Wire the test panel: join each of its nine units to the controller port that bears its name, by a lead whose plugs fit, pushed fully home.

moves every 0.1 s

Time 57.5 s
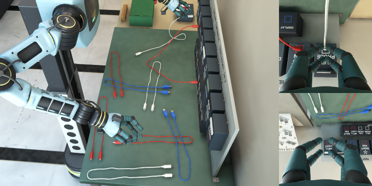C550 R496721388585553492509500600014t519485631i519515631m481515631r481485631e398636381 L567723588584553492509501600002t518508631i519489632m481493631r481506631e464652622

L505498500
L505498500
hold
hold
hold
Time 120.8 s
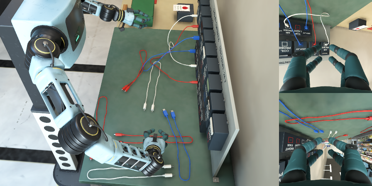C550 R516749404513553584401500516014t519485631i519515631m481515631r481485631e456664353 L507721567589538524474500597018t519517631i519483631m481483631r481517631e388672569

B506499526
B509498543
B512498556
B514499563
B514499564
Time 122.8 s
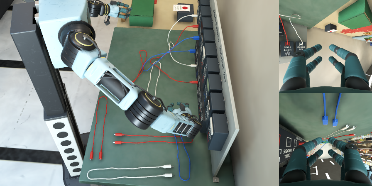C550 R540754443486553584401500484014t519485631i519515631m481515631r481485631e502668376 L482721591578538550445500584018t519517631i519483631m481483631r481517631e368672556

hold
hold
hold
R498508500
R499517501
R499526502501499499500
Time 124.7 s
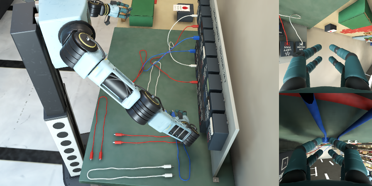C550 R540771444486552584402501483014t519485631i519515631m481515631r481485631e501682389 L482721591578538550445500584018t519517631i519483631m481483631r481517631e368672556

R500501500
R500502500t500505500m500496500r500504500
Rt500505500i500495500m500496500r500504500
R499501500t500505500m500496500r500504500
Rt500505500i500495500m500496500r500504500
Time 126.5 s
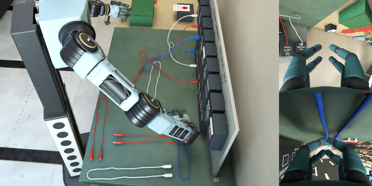C550 R541767444486553584401500483001t518494631i519512631m481506630r481494630e500680385 L482721591578538550445500584018t519517631i519483631m481483631r481517631e368672557

R499460522500507500500t500504499i500493498m500497499r500503499
R499463541500513500500t500504498i500492497m500496498r500504498
R503470557501520500500t500505498i500490497m500494498r500506498
R509476565501525500500i500491497m500496498r500505498
R516481566501530500500m500494498r500506498
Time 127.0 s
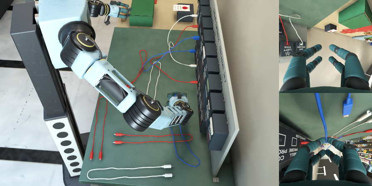C550 R543753462504553585400501504002t518493631i519512632m481506630r481494630e500671377 L482721591578538551445500584018t519517631i519483631m481483631r481517631e368672556

R522485563500533500500t500507497i500489496m500493497r500507497
R525488559500535500500i500488495m500492496r500508496
R525489554500536500500t500508496i500487494m500491495r500509495
R519492548500536500500t500509496i500486494m500490495r500510495
R513494543500536500500
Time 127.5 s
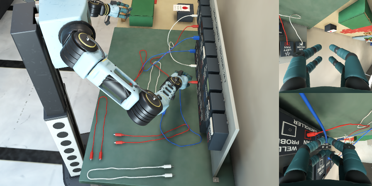C550 R554747487545553572415501552001t518494631i519511631m481506630r481494630e502680387 L482721591578538550445500584018t519517631i519483631m481483631r481517631e368672557

R503497536500536500500
R494499530501537500500
R485501524501537499500
R479503520500537499500
R476504518500537500500
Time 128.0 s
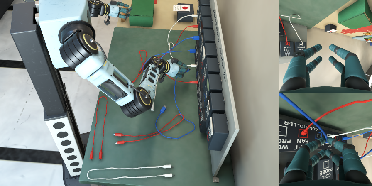C550 R553747500575553539454500589001t518494631i519511631m481506630r481494630e494696407 L482721591578538550445500584018t519517631i519483631m481483631r481517631e368672556

R474505517500536500500
R480507515500535500500
R492510513500534500500
R508513508500526500500
R524513503500516500500
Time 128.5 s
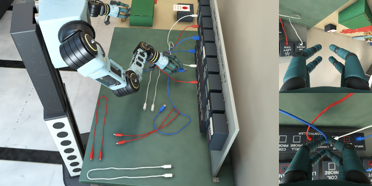C550 R549750505585552498502500600001t518494631i519511631m481506630r481494630e484700435 L482721591578538550445501584018t519517631i519483631m481483631r481517631e368672557

R530512498
R528509496
R518507497
R509503498
R503501499
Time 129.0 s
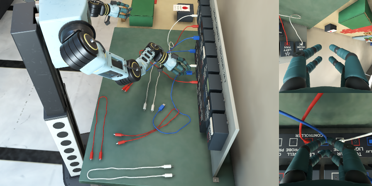C550 R559754504585553493508500600001t518494631i519511631m481506630r481494630e485695443 L482721591578538550445500584018t519517631i519483631m481483631r481517631e368672556

Rt500506497i500490496m500494497r500506497
Rt500504498i500493497m500497499r500503499
hold
hold
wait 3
R499499498
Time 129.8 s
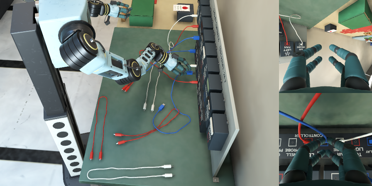C550 R560754505585553493508500600002t518493631i519511631m481507630r481494630e486695443 L482721591578538550445501584018t519517631i519483631m481483631r481517631e368672556

hold
hold
hold
R501499497500500499500
R502499495500500498500
R503498493
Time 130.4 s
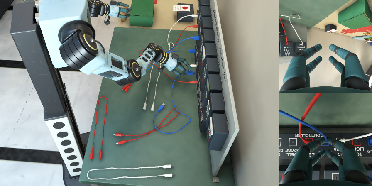C550 R560754504585552493508500600002t518493631i519511631m481507630r481494630e486695442 L482721591578538550445501584018t519517631i519483631m481483631r481517631e368672556

R503498493500501498500
hold
hold
hold
hold
hold
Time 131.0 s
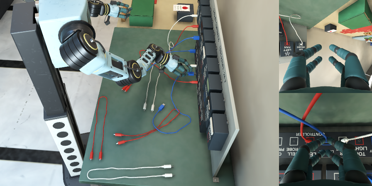C550 R561753502586551492509500600002t518493631i519511631m481507630r481494630e486696442 L482721591578538550445501584018t519517631i519483631m481483631r481517631e368672556

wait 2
R501500498500499499500
R503500498
R504499498
R504499499
hold
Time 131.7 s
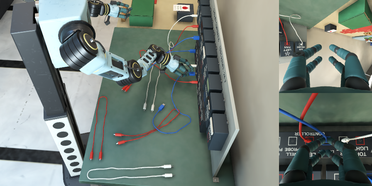C550 R563753502586550493508500600002t518493631i519511631m481507630r481494630e486695442 L482721591578538550445501584018t519517631i519483631m481483631r481517631e368672556

hold
hold
hold
R504500498
R508500498i500493498
R512500498
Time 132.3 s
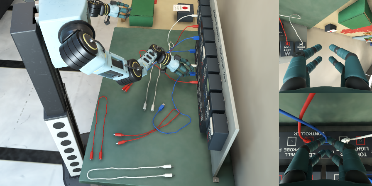C550 R564754502586550493508500600002t518493631i519511631m481507630r481494630e487695443 L482721591578538550445501584018t519517631i519483631m481483631r481517631e368672557

R514500497
R515500497500501500500t500505498i500492497m500495498r500505498
R516501497t500506498i500491497m500494498r500506498
Ri500491496m500494497r500506497
Rt500507498i500490497m500493497r500507497
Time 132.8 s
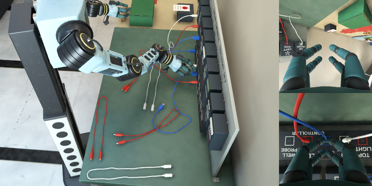C550 R566753502586551493508500600001t519493631i519511631m481506630r481494630e488692446 L480720591578537551445501584018t519517631i519483631m481483631r481517631e368672556

R513501497500500499500
hold
hold
R508502497m500493497r500507497
R503501497t499508497i500489496m500492496r500508496
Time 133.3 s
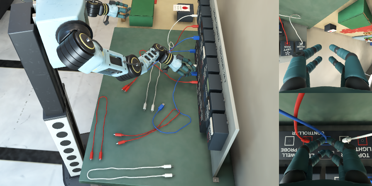C550 R566753502585552493508500600001t519493631i519511631m481506630r481494630e488692445 L480720591578537550445501584018t519517631i519483631m481483631r481517631e368672557

R499501498
R496501498
hold
hold
hold
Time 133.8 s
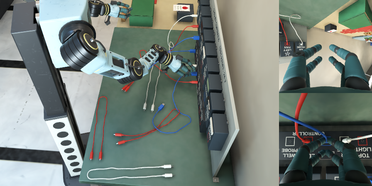C550 R565754502586551493508500600001t518494631i519511631m481506630r481494630e487694443 L482721591578538550445500584018t519517631i519483631m481483631r481517631e368672556

hold
hold
R498500499
Rt500503498i500492496m500496498r500504498
Rt500496500i500498499m500504500r500496500
Rt501491500i500503499m500509501r500491501
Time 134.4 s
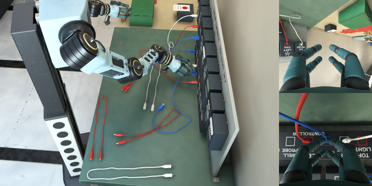C550 R565754502586550493508500600004t518492631i519512631m481508630r481492630e487694444 L482721591578538550445501584018t519517631i519483631m481483631r481517631e368672556

Rt501491501i500504500
hold
Rt500498500
Ri500501500
R498498499r500499500
R493494500500500501500
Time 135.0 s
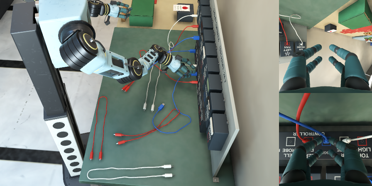C550 R565754502586550493508500600014t519485631i519515631m481515631r481485631e487694444 L482721591578538550445501584018t519517631i519483631m481483631r481517631e368672556

R486488500500500502500
R475481500500500502500e500509480
R465476498501499502500
R456476489501494501500
R451481476500487501500
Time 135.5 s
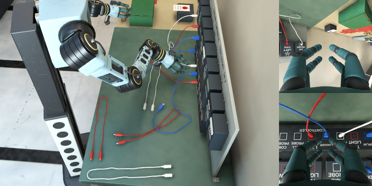C550 R553746502585553495506500600014t519485631i519516631m481515631r481485631e486699433 L482721591578538550445501584018t519517631i519483631m481483631r481517631e368672556

R453490460500480500500
R459498448500474499500
R464504441500471499500
R467507438499469499500
R467509437499468500500e495459405
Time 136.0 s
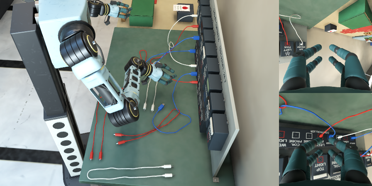C550 R536745482581553527469500595014t519485631i519516631m481515631r481485631e483699393 L482721591578537550446500584018t519517631i519483631m481483631r481517631e368672556

R467509437500467500500
R467509437500467500500
R468510439500467500500
R474512449500470500500
R481516462500475501500
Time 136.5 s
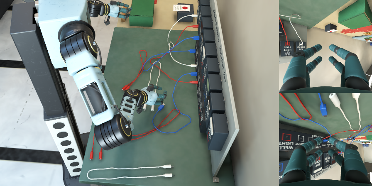C550 R522748458560552561429500570014t519485631i519516631m481515631r481485631e477677362 L482721591578537550445500584018t519517631i519483631m481483631r481517631e368672556

R492517482499484501500
R501516497
R504510505
R504505504
hold
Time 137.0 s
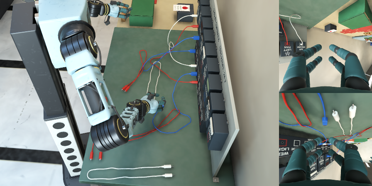C550 R521754455550553568419500559014t519485631i519516631m481515631r481485631e476676361 L482721591578538550445500584018t519517631i519483631m481483631r481517631e368672556

R500501500
hold
hold
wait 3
R500500501
hold
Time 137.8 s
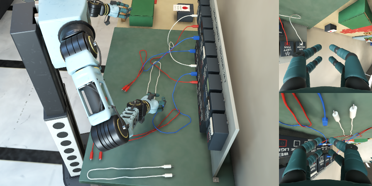C550 R521754455550553568420500559014t519485631i519516631m481515631r481485631e476676361 L482721591578538550445500584018t519517631i519483631m481483631r481517631e368672556

hold
hold
R501508501500499500500
R502518503
R503526504
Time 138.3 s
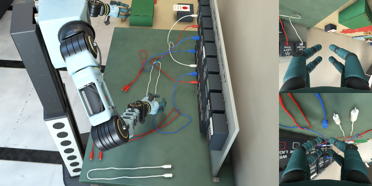C550 R522758456550553569419500559014t519485631i519516631m481515631r481485631e476678362 L482721591578538550445500584018t519517631i519483631m481483631r481517631e368672556

R503530505
R502529504e500519515
R502525503e500515513
R501519501
R500514500
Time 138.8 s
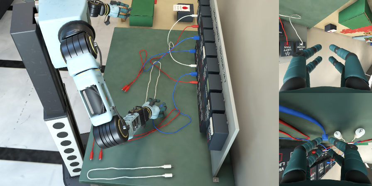C550 R523769457550553569419500559014t519485631i519516631m481515631r481485631e475686368 L482721591578538550445500584018t519517631i519483631m481483631r481517631e368672556

R500509500
hold
hold
hold
Ri500503501
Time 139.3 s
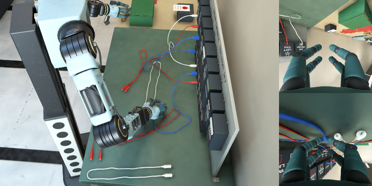C550 R523770457550553569419499559012t519485631i519513630m481515631r481485631e475687369 L481721591578537550445501584018t519517631i519483631m481483631r481517631e368672556

Ri500504502
hold
Ri500505502
hold
Ri500505502
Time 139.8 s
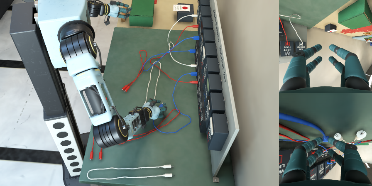C550 R523770457550553569419499559012t519485631i519514630m481515631r481485631e476687369 L481721591578537550445501584018t519517631i519483631m481483631r481517631e368672556

R498504499
R498503499i500506502
R498499499
R498493499i500506502
R497483499
R497475498i500502501
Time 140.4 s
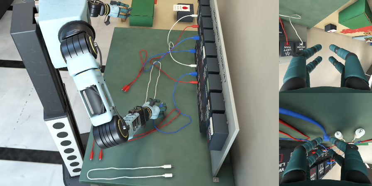C550 R523768457550553569419500559017t519485631i519519632m481515631r481485631e475686367 L482721591578538550445500584018t519517631i519483631m481483631r481517631e368672556

R496471496i500498499
R495471495i500496499
R496476496500500499500
R496482497
R498489498
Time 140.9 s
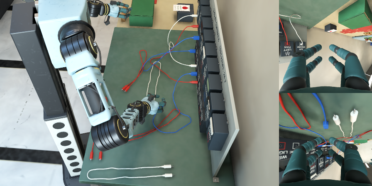C550 R521757455550553568419501559015t519485631i519516632m481515631r481485631e476678362 L482721591578537550445500584018t519517631i519483631m481483631r481517631e368672556

R499494499
hold
hold
hold
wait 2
R499508499t500505500i500494499m500495500r500505500
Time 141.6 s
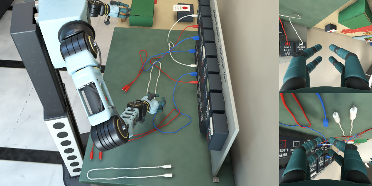C550 R521755455550553568419501559014t519485631i519516632m481515631r481485631e476677361 L482721591578538550445500584018t519517631i519483631m481483631r481517631e368672556

R499517498500498500500
R499525498500497500500i500494500m500495500r500505500
R499528498500497501500t500505500i500495500m500495500r500505500
R499528498500498501500t500505500i500495500m500495500r500505500
R499524499t500505500i500495500m500495500r500505500
